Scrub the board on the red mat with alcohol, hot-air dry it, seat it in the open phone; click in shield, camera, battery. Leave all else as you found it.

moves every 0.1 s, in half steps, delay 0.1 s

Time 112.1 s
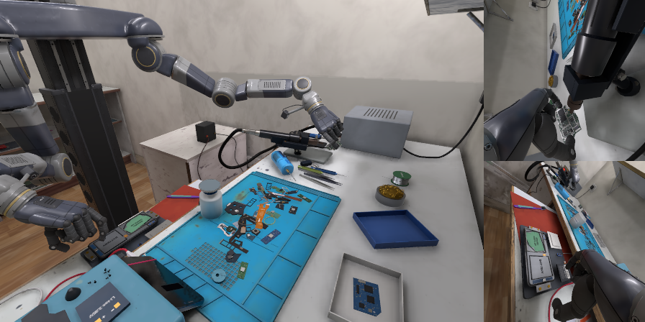C527 R408596346516598489596486523042t515507617i515585619m507543574r490540566l479539559e350579407 L580578440557582495508500600039t515490613i516418612m506455563r490457556l478458551e483540489

L506416497500506500500
L498410496
L483418496e510476517
L455438493500502504500
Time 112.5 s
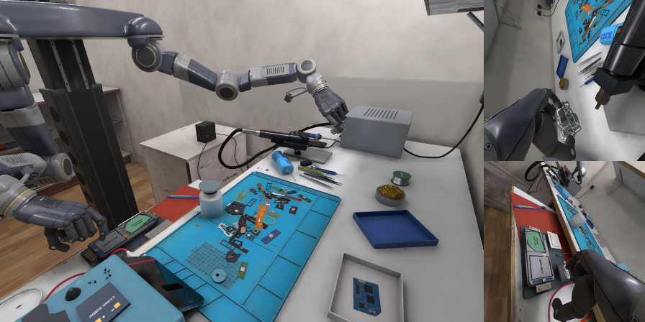C527 R408596346516598489596486523042t515507617i515585619m507543574r490540566l479539559e350579407 L581562439557582494511500599039t515490613i516418612m506455563r490457556l478458551e486533491

L426460488501504510500
L408478484503506512500
L400484483503506510500
L396488483501506512500
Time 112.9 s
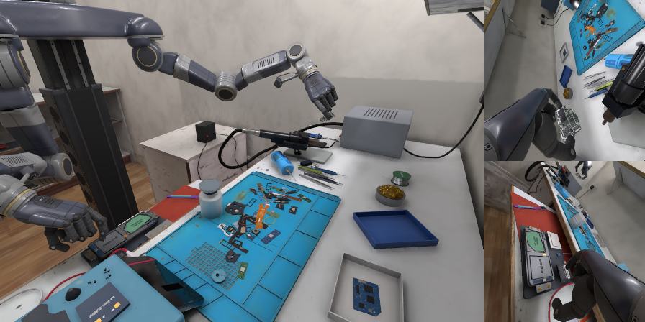C527 R408596346516598489596486523042t515507617i515585619m507543574r490540566l479539559e350579407 L564554436552585493514499599039t515490613i516418612m506455563r490457556l478458551e481540497

L396490483501506512500
L396488483503506512500
L395488481503506512500e481522512
L395488481501506512500e483520510
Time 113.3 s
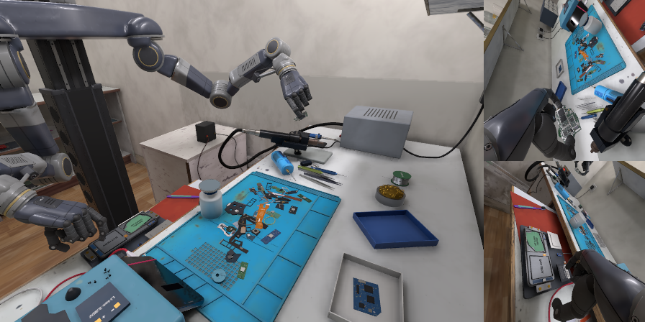C527 R408596346516598489596486523042t515507617i515585619m507543574r490540566l479539559e350579407 L541552433545589493518499598039t515490613i516418612m506455563r490457556l478458551e476547501

L395488481501506512500e484520504
L396488483501506512500e486518500
L396490483503506512500
L395490481503506512500
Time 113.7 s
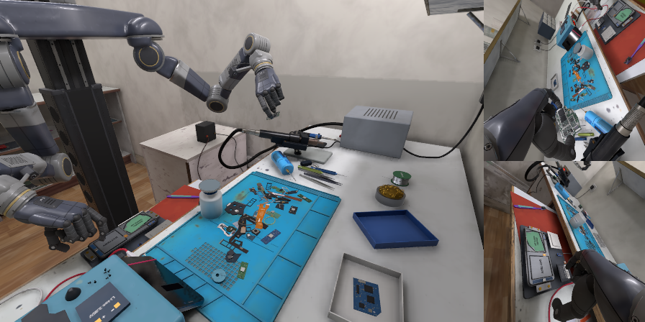C527 R408596346516598489596486523042t515507617i515585619m507543574r490540566l479539559e350579407 L515549428536593493523499597039t515490613i516418612m506455563r490457556l478458551e472551501

L395488481501506512500
L397492479502506514500
L401498477503506512500
L406510472503506512500
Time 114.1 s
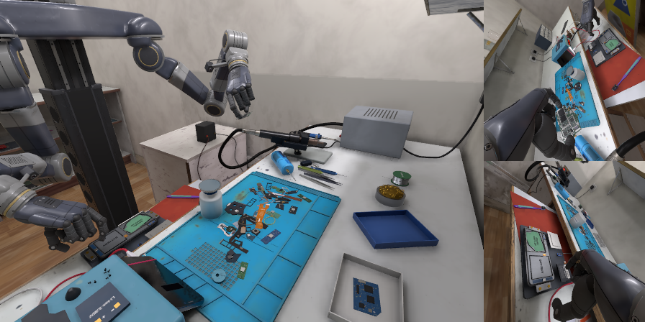C527 R408596346516598489596486523042t515507617i515585619m507543574r490540566l479539559e350579407 L495548424528596493527499596039t515490613i516418612m506455563r490457556l478458551e471555498

L412520465503506512500e492516481
L419534459503508510500
L424544452503508510500
L426550450505508510500
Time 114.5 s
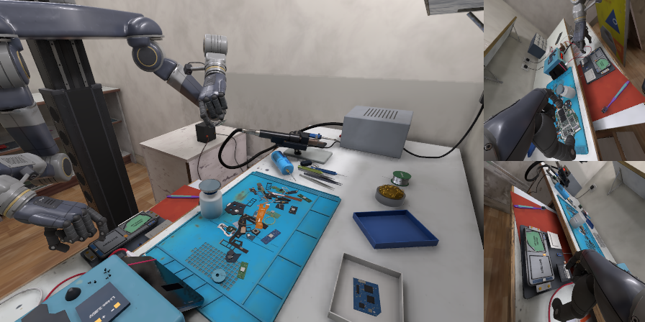C527 R408596346516598489596486523042t515507617i515585619m507543574r490540566l479539559e350579407 L476554415521598494532499595039t515490613i516418612m506455563r490457556l478458551e468559492

L426552448505508508500
L426552448503508508500
L426552450503508510500
L426552450503508510500
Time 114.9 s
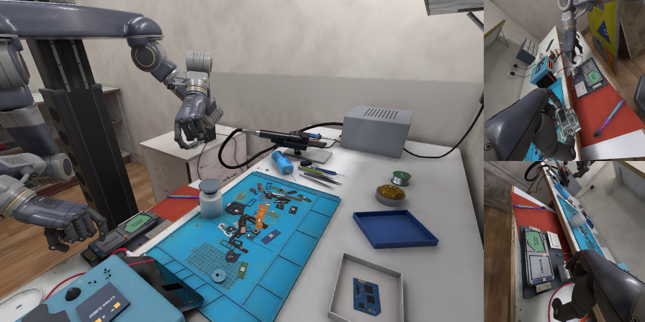C527 R408596346516598489596486523042t515507617i515585619m507543574r490540566l479539559e350579407 L460566404514599497538498593039t515490613i516418612m506455563r490457556l478458551e463564485

L428554448503508508500e485512471
L428554448503508508500
L428552449503508510500
L428552449503508510500
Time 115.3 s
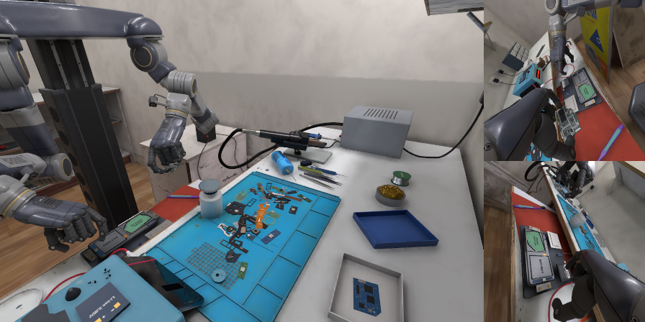C527 R408596346516598489596486523042t515507617i515585619m507543574r490540566l479539559e350579407 L441579390506600500544497590039t515490613i516418612m506455563r490457556l478458551e459567478

L432554451503508508500
L441552458503506506500
L452550463503506506500
L463550470
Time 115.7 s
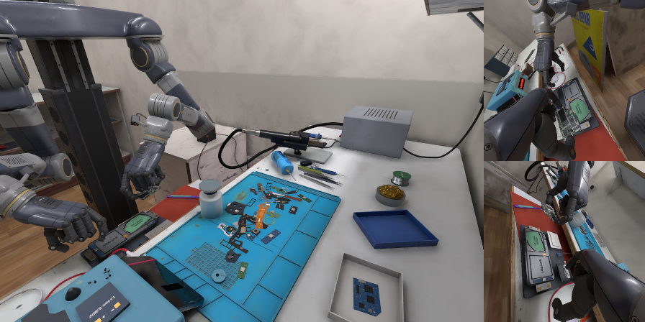C527 R408596346517598490596486523042t515507617i515585619m507543574r490540566l479539559e350579407 L429590381501600503549497587039t515490613i516418612m506455563r490457556l478458551e456568470

L473552475
L482552480
L486546483
L493526493
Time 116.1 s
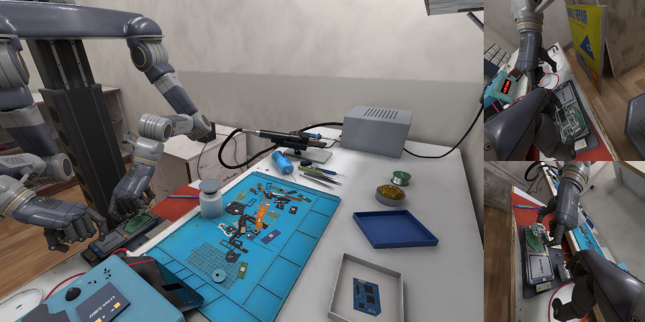C527 R408596346517598490596486523042t515507617i515585619m507543574r490540566l479539559e350579407 L423603375500600503550497587039t515490613i516418612m506455563r490457556l478458551e453570468

L498508498
hold
hold
hold
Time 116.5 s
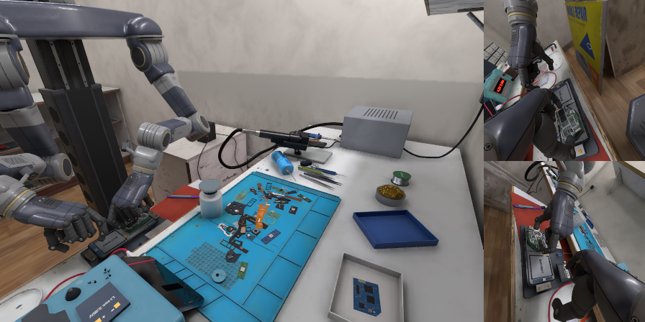C527 R408596346517598490596486523042t515507617i515585619m507543574r490540566l479539559e350579407 L423604375500600503550497587039t515490613i516418612m506455563r490457556l478458551e452570468

hold
L500498504
hold
L500498502
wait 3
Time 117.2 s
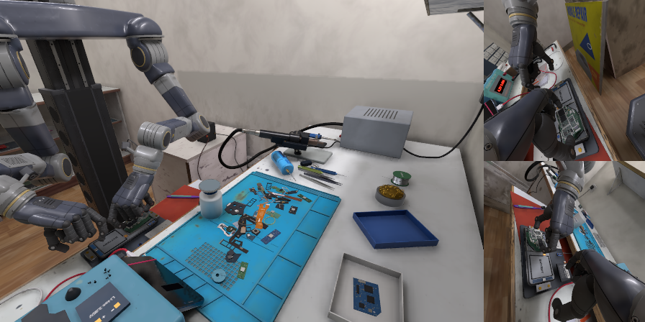C527 R408596346517598490596486523042t515507617i515585619m507543574r490540566l479539559e350579407 L423604375500600503550497587039t515490613i516418612m506455563r490457556l478458551e452570469

L500506500498498498500
L500510500498496498500
L500508502
hold
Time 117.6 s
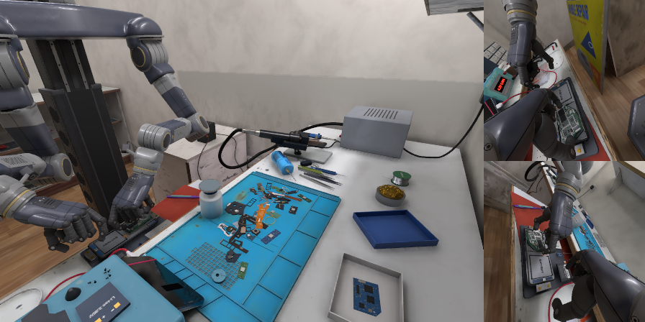C527 R408596346517598490596486523042t515507617i515585619m507543574r490540566l479539559e350579407 L424606375501600502548498588039t515490613i516418612m506455563r490457556l478458551e451571469

hold
hold
L498498500500498498500
L496498500
hold
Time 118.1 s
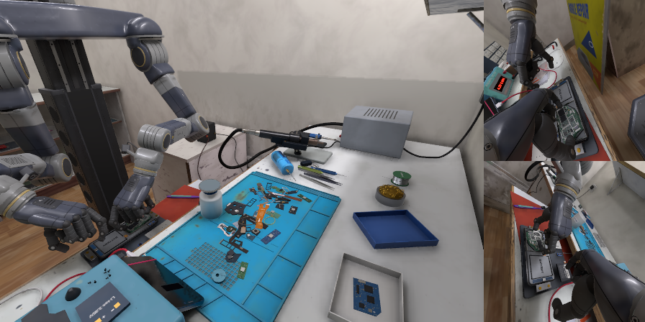C527 R408596346517598490596486523042t515507617i515585619m507543574r490540566l479539559e350579407 L423606375502600502547497588039t515490613i516418612m506455563r490457556l478458551e451571469

hold
hold
L500498502502502500500
L500498504
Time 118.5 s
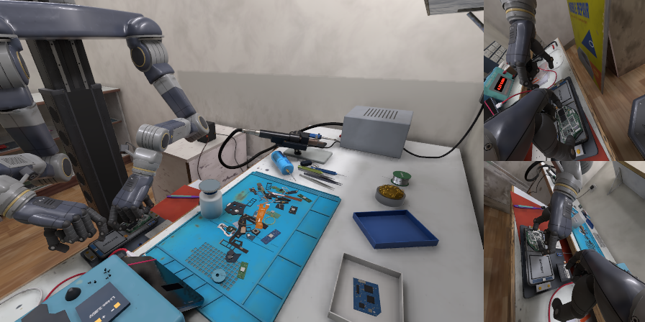C527 R408596346517598490596486523042t515507617i515585619m507543574r490540566l479539559e350579407 L423606375502600503548497588039t515490613i516418612m506455563r490457556l478458551e451570469

L500498504500500502500
hold
hold
L500502500
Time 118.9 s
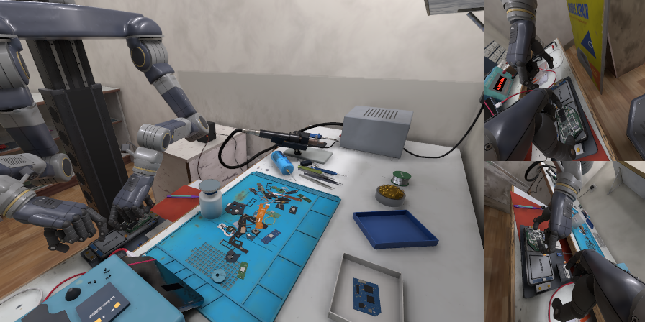C527 R408596346517598490596486523042t515507617i515585619m507543574r490540566l479539559e350579407 L423606375501600503548497588039t515490613i516418612m506455563r490457556l478458551e451571469

L500504500e506496497
L498504500
L498504500
hold
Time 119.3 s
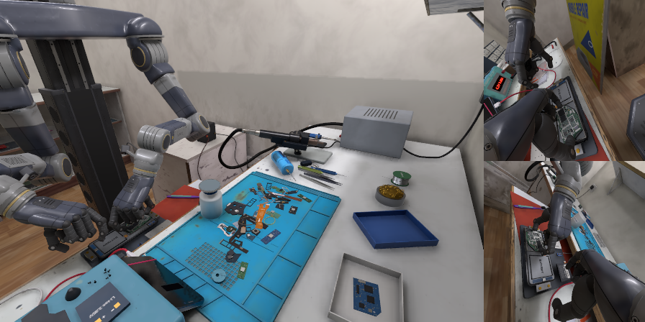C527 R408596346517598490596486523042t515507617i515585619m507543574r490540566l479539559e350579407 L423606375501600503548497588039t515490613i516418612m506455563r490457556l478458551e452570469

hold
L500500502t500490498i501509498
L500496502t500501500i500501500
L498494502t500502502i500498502
L498490500t500502504i500497505
L500488500m500500501r500501501l500500501
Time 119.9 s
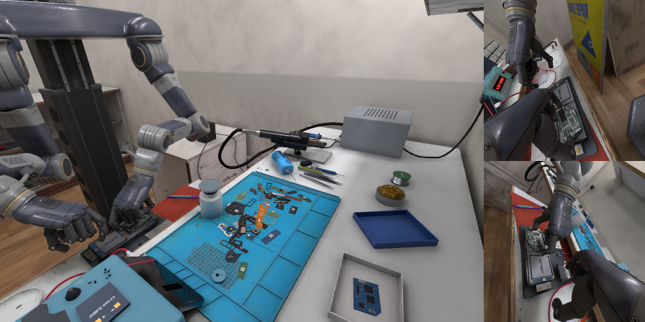C527 R408596346517598490596486523042t515507617i515585619m507543574r490540566l479539559e350579407 L423605375501600503548497588042t515492615i515416614m506455563r490457556l478458551e452570469

L500488502i500499503m500501505r500502504l500502504
L498492502t500499500m500502507l501503504
Lm500502508r500502507l500501503
Lm500500506r500501505l501502503
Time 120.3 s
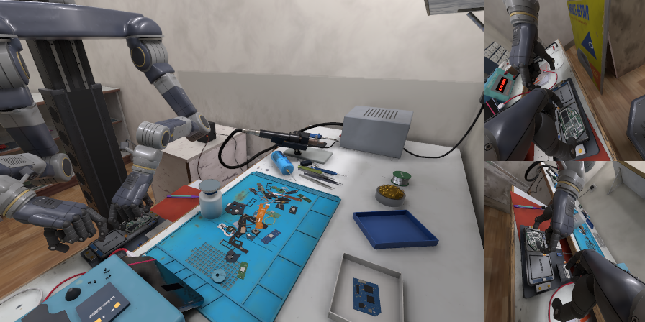C527 R408596346517598490596486523042t515507617i515585619m507543574r490540566l479539559e350579407 L423604375501600503548497588041t515492617i515415617m506456568r490459559l478460554e453570468

Lm500500505r500500504l501502503
L502498500t500497496i500504495r500500503l501501504
L513488493500500498500t500497500i500503500
L523480487498502496500t500492499i500508499m500500498r500500499l500499500
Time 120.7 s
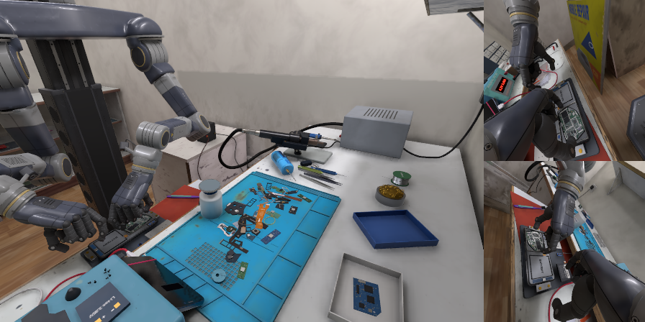C527 R408596346517598490596486523042t515507617i515585619m507543574r490540566l479539559e350579407 L424603374501600503548497588038t515490615i515418615m506457574r490460565l479462558e454569467

L531484487493506489500t500498499i500501500m500499500r500500501l500499501
L535492490486508481500t500494498i500506497m500500499r500500499l500499500
L536498494483510478500t501491498i501509497m500500497r500500497l500499498
L534500494483510476500t500503498i500497498m500500501r500500501l500500501
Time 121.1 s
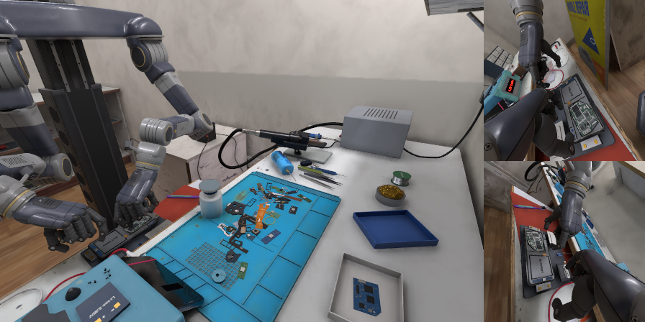C527 R408596346517598490596486523042t515507617i515585619m507543574r490540566l479539559e350579407 L431601371511599496552498586030t515484613i515423614m506456573r490460565l479460559e456568468

L534500494483510476500t500502500i500498500m500500501r500500501l500501501
L534500494483510476500t499507498i499492499m500500503r500500503
L530508495488508481500
L522516496493504489500t500503498
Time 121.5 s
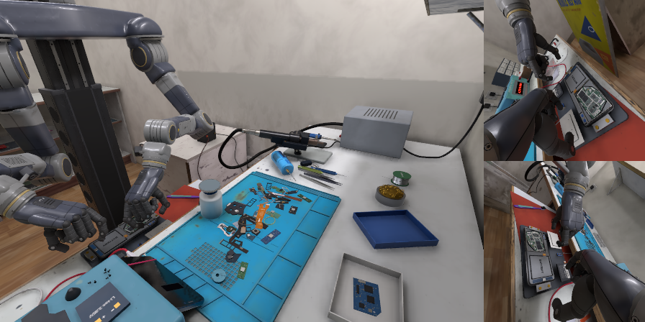C527 R408596346517598490596486523042t515507617i515585619m507543574r490540566l479539559e350579407 L440601369528594482558498582032t515486612i515421612m506457574r490460566l479461559e455569472

L512512497495502494500
hold
hold
hold
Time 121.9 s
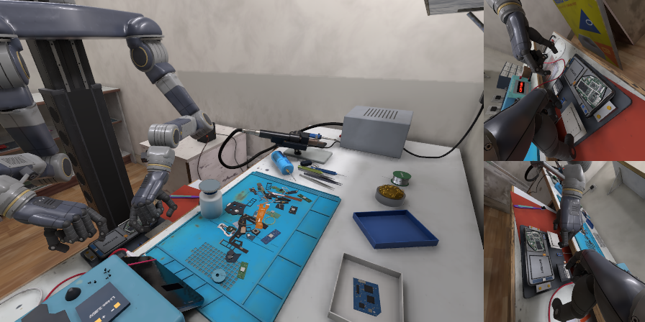C527 R408596346517598490596486523042t515507617i515585619m507543574r490540566l479539559e350579407 L442603368531593479559498581036t515488611i515419612m506457574r490460566l479461559e455569473

hold
L502508500e506496499
L504516498
L506516497
L504512500
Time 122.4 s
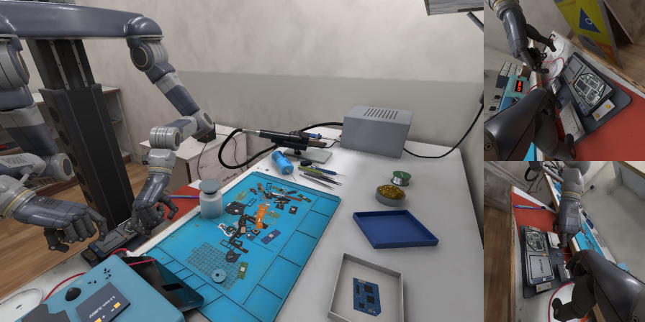C527 R408596346517598490596486523042t515507617i515585619m507543574r490540566l479539559e350579407 L443606367531593479559498581036t515488611i515419612m506457574r490460566l479461559e456569473

L502510500
L502510500
L502506500
hold
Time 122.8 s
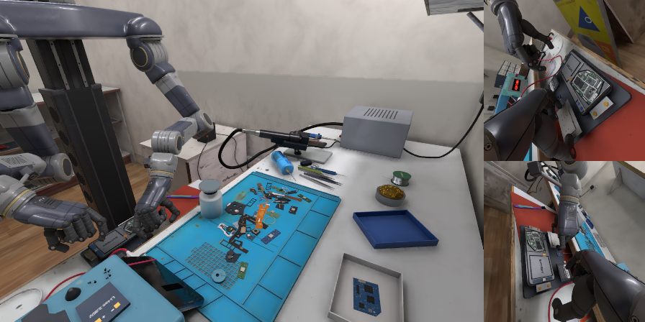C527 R408596346517598490596486523042t515507617i515585619m507543574r490540566l479539559e350579407 L444608367531593479559498581036t515488611i515419611m506457574r490460566l479461559e455569473

hold
L502506500t501495496i501505496
L504512500
Li501505497
L500506502t500499500i500501500
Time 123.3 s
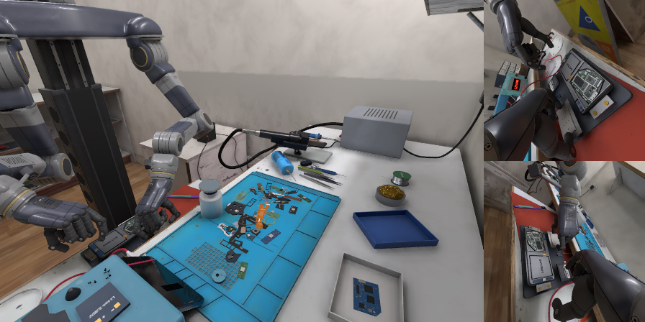C527 R408596346517598490596486523042t515507617i515585619m507543574r490540566l479539559e350579407 L444608367531593479559499581032t516485608i516420608m506457574r490460566l479461559e455569473

Lt500496500i501506500m500500499r500500499l500500499
Lt500491499i501510498m500500497r500500497l501500497
Lt501488498i502513497
Lm500500497r500500497
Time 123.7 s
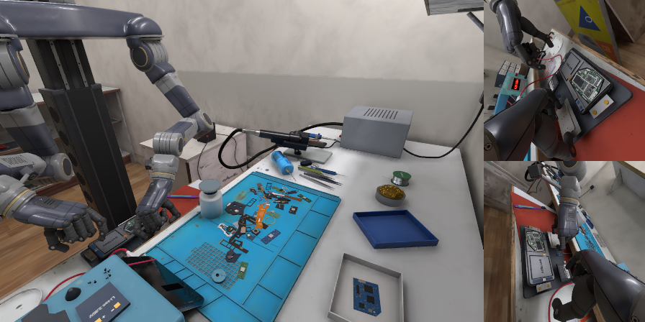C527 R408596346517598490596486523042t515507617i515585619m507543574r490540566l479539559e350579407 L444608367531593479559499581032t515485608i516421608m506456573r490460564l479461558e455569473

Lm500500497r500500497l501499497
Lm500500497
Lm500500497r500500497
Lm500500497r500500497l500500498
hold
L498502502m500500497r500499497l500500498
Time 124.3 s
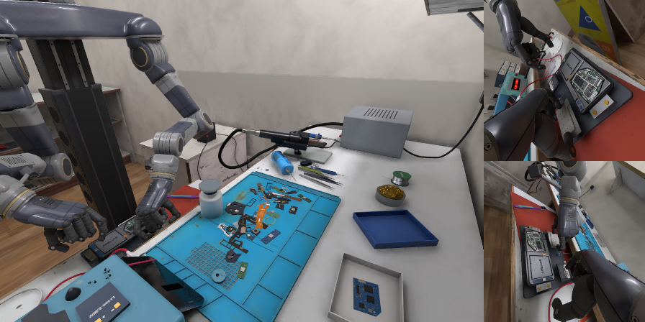C527 R408596346517598490596486523042t515507617i515585619m507543574r490540566l479539559e350579407 L444608367531593479559499581032t515485608i516421608m506456567r491460559l479460553e455569473

L498496502
L500490502m500500497l500499499
L500482500
L498476502t501487497m500499498r499499499
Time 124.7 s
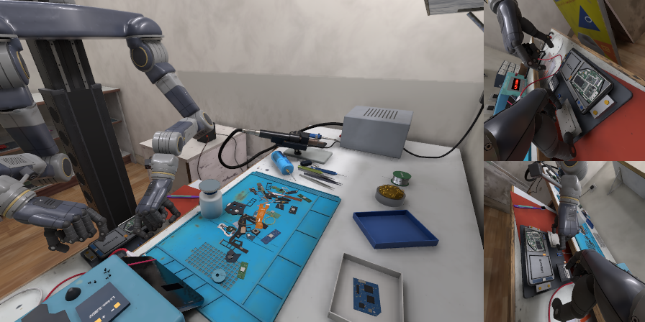C527 R408596346517598490596486523042t515507617i515585619m507543574r490540566l479539559e351579407 L445607367531593479559498581032t516485608i516421608m506456564r491459557l479460552e456568472

L498472502
L500480502r499499499l500499499
hold
hold
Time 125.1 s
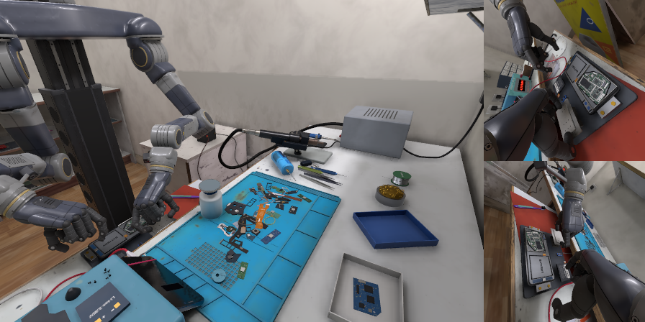C527 R408596346517598490596486523042t515507617i515585619m507543574r490540566l479539559e350579407 L444603367531593479559498581032t516485608i516421608m506455563r490458556l478459551e457568472

L487498505
L471498511
L456498517500500502500
L448498520502500502500
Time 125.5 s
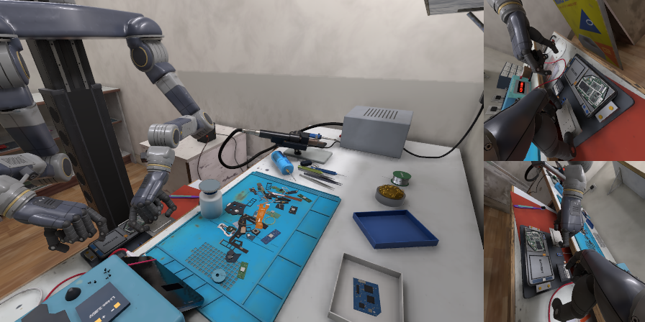C527 R408596346517598490596486523042t515507617i515585619m507543574r490540566l479539559e350579407 L439603369531593479559499581032t516485608i516421608m506455563r490458556l478458551e454570473

L444498522
L446498520
L456502519500500502500
L466508518
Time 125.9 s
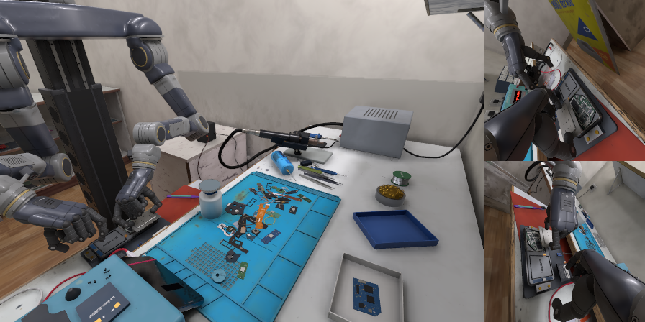C527 R408596346517598490596486523042t515507617i515585619m507543574r490540566l479539559e350579407 L428603372530593480559498581032t516485608i516421608m506455563r490458556l478458551e449573475

L477512515e487506511
L483514512
hold
L496502504
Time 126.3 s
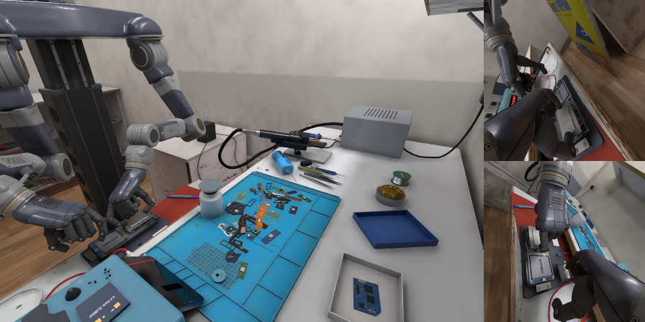C527 R408596346517598490596486523042t515507617i515585619m507543574r490540566l479539559e350579407 L424605375530593480559498581032t516485608i516421608m506455563r490458556l478458551e446574477

hold
hold
L500504500
L500510498500498500500
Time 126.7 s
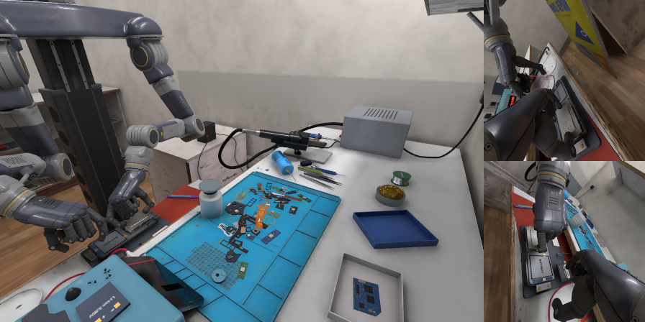C527 R408596346517598490596486523042t515507617i515585619m507543574r490540566l479539559e350579407 L424605375530593480559498581032t516485608i516421608m506455563r490458556l478458551e446574477

L500512500
L500510502
L500516502
L500522502
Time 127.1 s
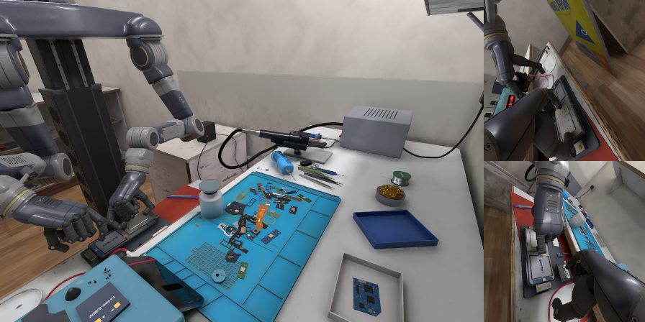C527 R408596346517598489596486523042t515507617i515585619m507543574r490540566l479539559e350579407 L424607375530593480558499581032t515485608i516421608m506455563r490458556l478458551e445574478

L500530502
R500500500 L500536502
L500536500
hold
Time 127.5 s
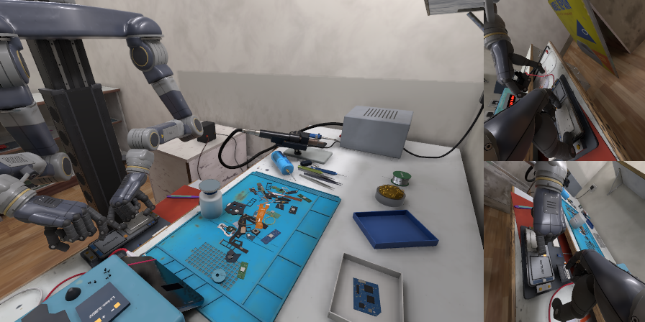C527 R408596347517598489596486523042t515507617i515585619m507543574r490540566l479539559e350579407 L424607375530593479558500582032t514485607i516420607m506455563r490458556l478458551e444575478

L500524502
L500512502
L500502502
L498492502
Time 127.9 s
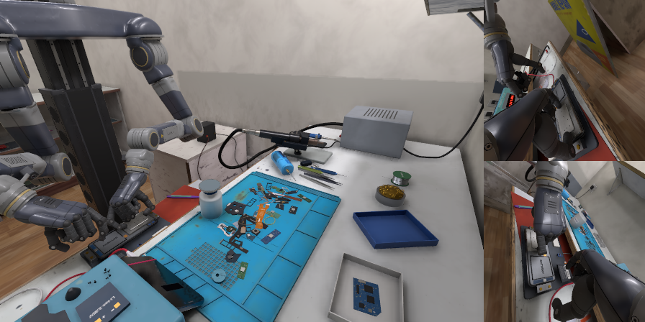C527 R408596346517598490596486523042t515507617i515585619m507543574r490540566l479539559e350579407 L424607375530593480558499582032t515485608i516420607m506455563r490458556l478458551e444575478

L498492502
L500494502500500498500
hold
hold
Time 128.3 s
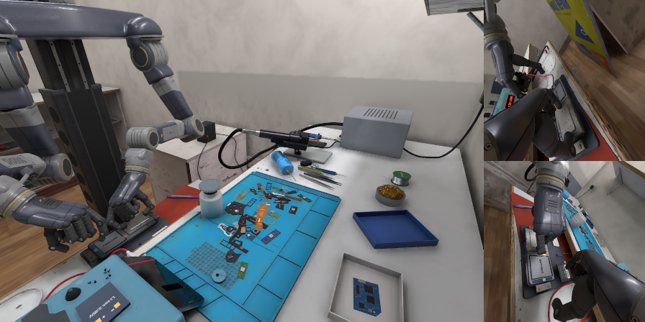C527 R408596346517598490596486523042t515507617i515585619m507543574r490540566l479539559e350579407 L424607375530593481558498581032t516484609i516421608m506455563r490458556l478458551e445574477

hold
L500498502
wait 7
Lt500488497r500499500
Lt500494499i501506499
Lt500501500i500500501r500501500
Lt500502503i500498503r500501500
Lt499502502i499498504
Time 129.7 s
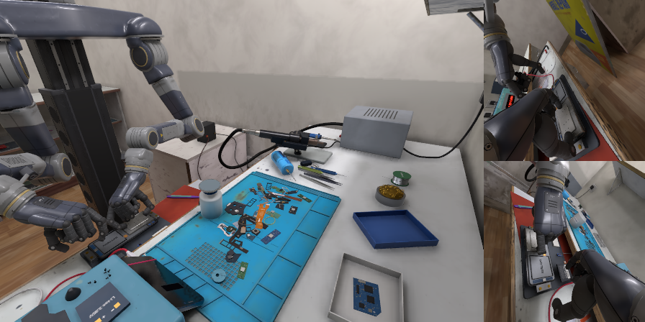C527 R408596346517598490596486523042t515507617i515585619m507543574r490540566l479539559e350579407 L424607375530593481558498581032t516485609i516421609m506455563r490458556l478458551e445574477

L498498502t499502503
hold
Li500498501
L500498502i500497501
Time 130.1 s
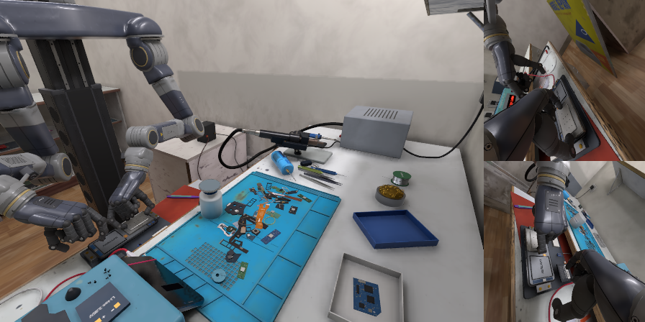C527 R408596346517598490596486523042t515507617i515585619m507543574r490540566l479539559e350579407 L424606375530593481558498581034t515487612i516420612m506455563r490459556l478458551e445574477

L500492502
L498482500
L496482500m500501505r500501502l501502502
Lt500501499i499501500m500501506r500501506l500502505
